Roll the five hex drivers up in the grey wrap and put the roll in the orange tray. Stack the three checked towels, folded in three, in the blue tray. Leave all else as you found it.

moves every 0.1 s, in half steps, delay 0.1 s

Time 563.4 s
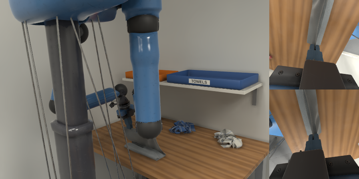C511 R515616542516597516568478569002e513572454 L490617568515598516432522430002e406567532

R468534464490500508500 L470532466492500508500
R471536470492500508500 L473534469492500508500
R476536473492500508500 L476536475492500508500
R481536478492500508500 L479534480492500508500
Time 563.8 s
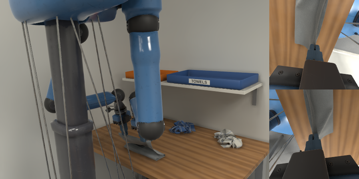C511 R508624534510599510570486571002e514571450 L483624560509599510431513429002e401565532

R484534483493500508500 L484532483492500508500
R487532487493500508500 L487530487493500506500
R487530488492500508500 L489530488493500506500
R490528490493500506500 L490528490493500506500
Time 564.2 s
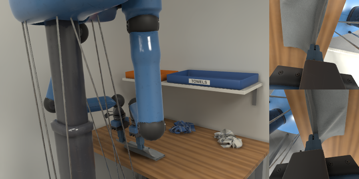C511 R504631530504600504570494571002e515571449 L479632556504600504430505428002e400565533

R492524492495500505500 L492524493495500505500
R494522493 L495522495
R497522495 L495520495
R497520495 L495518495
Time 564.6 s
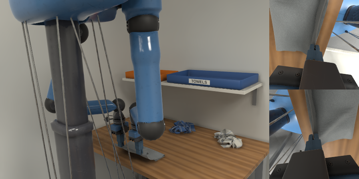C511 R502637528500600500570500571002e514571449 L477638555500600500430500428002e401566533

R497516497 L497516497
R498512498 L500510498
R500508500 L500506500
L500504500
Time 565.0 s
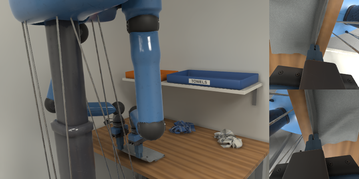C511 R502641527500600500570500571002e515571449 L477641554500600500430500428002e401566533

R500500500
hold
hold
hold
R503512503 L503512503
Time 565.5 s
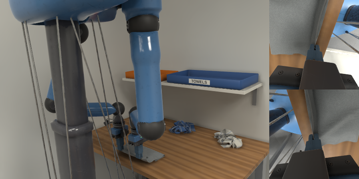C511 R502642527500600500570500571002e515571449 L477642554500600500430500428002e401566533

R505524505 L505524505
R505526505 L506526507
R505524505 L506522507
R505520505 L503518505
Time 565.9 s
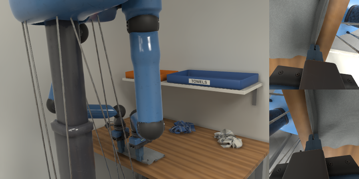C511 R503647528500600500570500571002e514571451 L478647555500600500430500428002e403566533

R503514503500500500514 L502514502500500500514
R497506497 L497508497
R494506489 L492502493
L492500493
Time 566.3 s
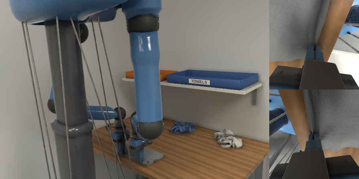C511 R503648529500600500570500571003e514571452 L477649555500600500430500428013e405567533

R497504497
R497504495 L497500497
R494504493 L495502495
R492502490 L492502492
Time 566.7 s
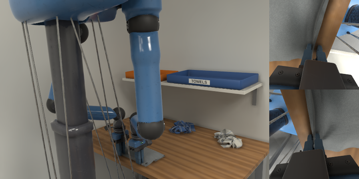C511 R502649528500600500570500571015e514571451 L477649554500600500430500428016e403566533

R489500486 L487502487
R486500485 L484502485
R484502485 L484502485
R487502487 L484502485
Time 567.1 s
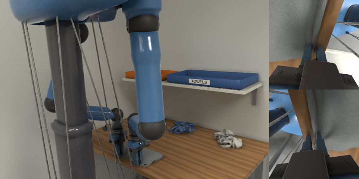C511 R499649525501600500570499571016e515571449 L474649551500600500430501428016e400565534

R489500486 L487500487
R489494488 L490494490
R492486492 L492486493
R500472500 L500474498
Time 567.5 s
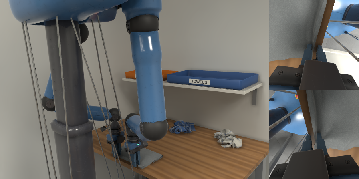C511 R497648522501600500570500571016e517570448 L471648549500600500430500428016e397564535

R506466507 L505468503
R505478505 L505478505
R500492502
hold
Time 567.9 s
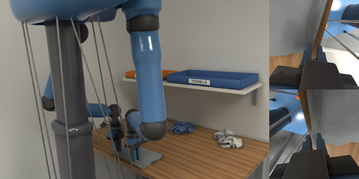C511 R497643523500600500570500571016e517570447 L472643549500600500430500428016e396564535

hold
R506496509 L508494507
R514490519 L515488513
R521488528 L523488520
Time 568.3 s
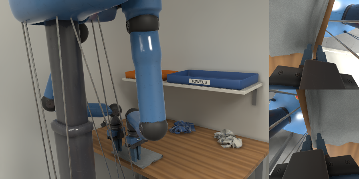C511 R498642524500600500570500571016e517570447 L473642550500600500430500428016e397564535

R524488534 L528490525
R526492535 L530492526
R527496537 L532496526
R525500538 L533500528
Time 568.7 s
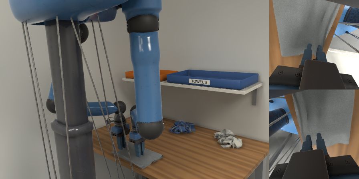C511 R504640532500600500570500571016e514571452 L479640556500600500430500428016e403566533

R524504536 L533504528
R521506528 L527506521
R514508519 L519506514
R506506511 L510504508
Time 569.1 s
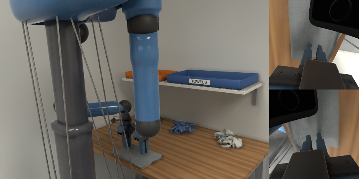C511 R509641539500600500570500571016e512572459 L486641561500600500430500428016e411569534

hold
hold
hold
R500504498 L500504498
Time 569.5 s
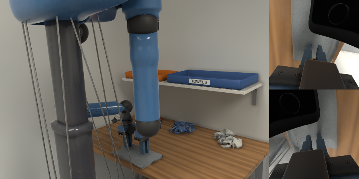C511 R509642540500600500570500571016e512572460 L487642561500600500430500428016e413570534

R500508498 L502510498
R498510500 L500512498
R500508500 L500510500
R503504503 L503506503
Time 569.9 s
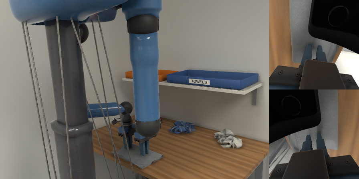C511 R509644539500600500570500571016e512572460 L487644561500600500430500428016e413570534

R505502505 L506502507
R508500508 L508500508
R511500512 L511500512
R514500515 L513500513
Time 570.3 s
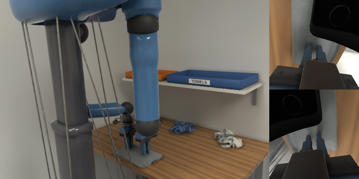C511 R510644541500600500570500571016e512572462 L488644563500600500430500428016e414570535

R516500515 L516500515
R516500517 L516500517
R518500517 L516500517
R518500517 L518500518
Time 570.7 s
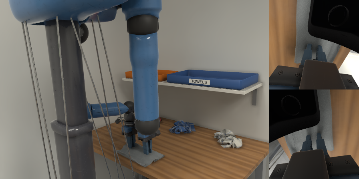C511 R514644544500600500570500571016e512573465 L492644566500600500430500428016e419571536

R516498519 L516500519
R516498519 L516500519
R516500517 L516500519
R516500519 L516500517
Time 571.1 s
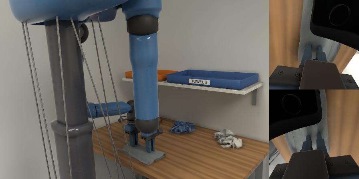C511 R518644548500600500570500571016e512573469 L496644570500600500430500428016e423572537

R518500518 L518500517
R518500517 L518500517
R516500517 L516500519
R516500515 L514500517
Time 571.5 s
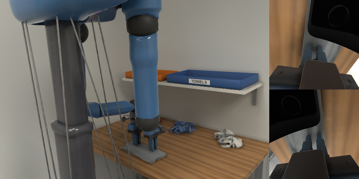C511 R522644552500600500570500571016e512572473 L500644574500600500430500428016e428572539

R514498515 L513500513
R511498514 L513500512
R508500510 L510500510
R505500505
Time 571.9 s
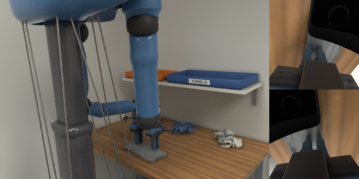C511 R525644555500600500570500571016e513572477 L503644577500600500430500428016e432572541

L500500502
hold
hold
hold
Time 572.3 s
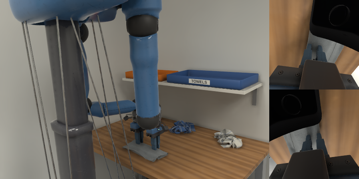C511 R525644556500600500570500571016e513572478 L503644578500600500430500428016e433573541

R500490500 L498490500
R502478500500500500503 L498480500500500500503
R503476497500502502503 L497476503498498500500
R503480495501508504504 L497478503496492499504
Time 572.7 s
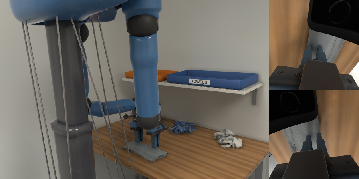C511 R525641556500600500570500571016e513572477 L503642578500600500431500428018e432572541

R505488493504518507500 L495488503493482495500
R506496490504526509500 L491496506490474494500
R507498486505528511500 L489498506489472494500
R509498486505530513503 L487498507487470495504
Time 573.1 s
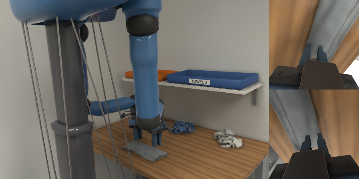C511 R526639554494600503580503560020e513572475 L501639579504600494442497418020e431572540

R511498483505530513500 L483500508487470495500
R512500481505530513500 L482500510489470494500
R512498481505530513500 L482498510489470496500
R512500479505530513504 L482498510487472497503
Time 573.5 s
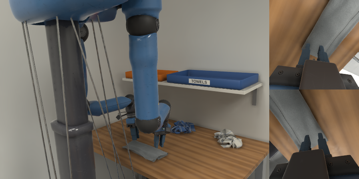C511 R529639550485598510591510540023e512572469 L497639581510598486462490408024e430572539

R512500481505528511500 L482498510487472495500
R512498481505528511500 L482498510489470494500
R513498485505530513500 L484498510489470494500
R511500485505530513503 L487500507489470494503
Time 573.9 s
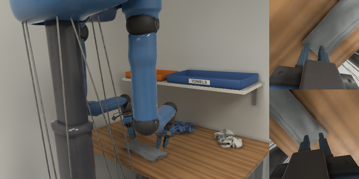C511 R532638546479596518597518519027e510572464 L493639583518596479483482403027e430572537

R508498488503528514500 L489500505487472497500
R506498489501528516500 L489500505483472498500
R504500491500528516500 L491498506482472500500
R505502493498526519500 L493500506482474500500
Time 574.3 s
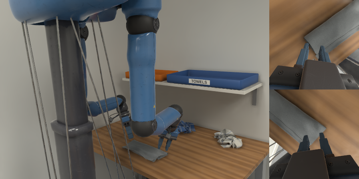C511 R533638543473593525596529497030e508572461 L491639585526593473505471404030e430572536

R505502493498526519500 L493502504482474500500
R505500493498526519503 L493500504482474502503
R502500491500526518500 L493500504480474502500
R503502493500526518504 L492502502480474500504
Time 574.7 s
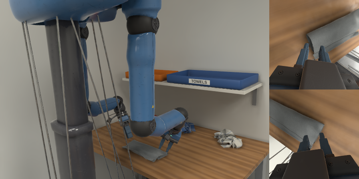C511 R534638541465589531588542478030e507572461 L489639586532588466524457413030e432572537

R503504493498526519500 L494504501482474500500
R503504495498526519500 L496504501482474502500
R501506496498526519500 L496504501480474502500
R501506496498526519500 L498506500480474500500
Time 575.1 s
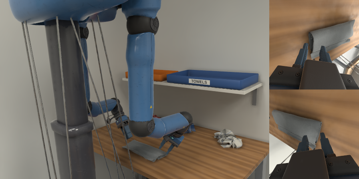C511 R535639540459583538574554461034e506572461 L488640586538583460541446427034e433572539

R502508498498524519500 L500510500482476500500
R500512498498520517500 L500512498484480501500
R500514498497514513500 L502514498488486503500
R500514498498510509500 L502514498492490502500
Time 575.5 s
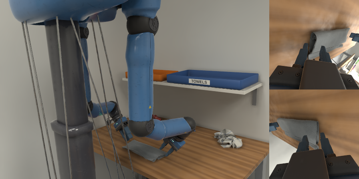C511 R535642540455578544558563448034e506572461 L488642586545578456552437443034e434573540

R500508500 L500508498
hold
R500500500500500500500 L500500498500500500500
hold
R498500498 L500500498
R487502495497500497500 L498502490503500503500
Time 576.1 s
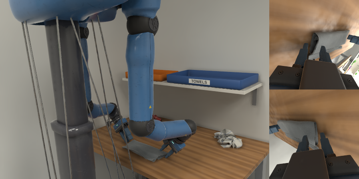C511 R535643539454577545555564446034e506572462 L488644585546577455555436446034e434573541

R474506493495500495500 L495504479503500505500
R470506492 L496504474503500503500
R472504494 L499504478
R478502501 L504502483
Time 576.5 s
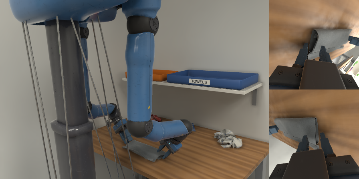C511 R530644538456579543556561445034e504572459 L487644582544579457556438445034e432572537

R485500507 L510502488
R488500511 L510502490
R488500513 L510500490
R490496510 L508494490
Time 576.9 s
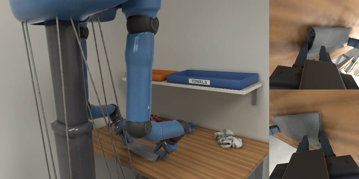C511 R526645539456579543556561445034e503572457 L489645578544579457556438445034e431572535

R491490506 L507488492
R493488504 L507488494
R497490503500500500496 L505490495500500500496
R498492502 L502492500
